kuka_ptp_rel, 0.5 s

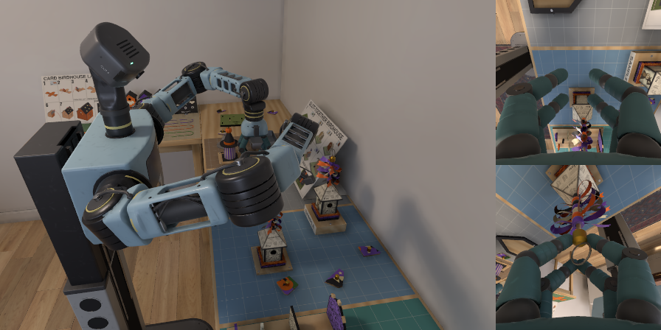R joints 114 25 -107 91 -47 82 7, 414 -20 1105, -30 19 -93, -61 -79 4, 13, tips 18 -13 130, 19 16 130, -19 4 130, -19 -7 131. L joints 115 52 -100 116 -73 92 62, 412 188 1111, 0 0 -100, 100 -2 0, 24, tips 18 20 131, 19 -20 131, -19 -21 131, -19 20 131. Torso joints 747. Base. Camera 248 -726 1636, 13 85 -52, 99 -16 -1

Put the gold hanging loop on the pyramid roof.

R: PTP_REL {A1 -0.91, A2 0.02, A3 -0.47, A4 0.39, A5 -0.80, A6 -1.03, A7 -0.10}
R: GRIP(0.4)
L: GRIP(24.3)
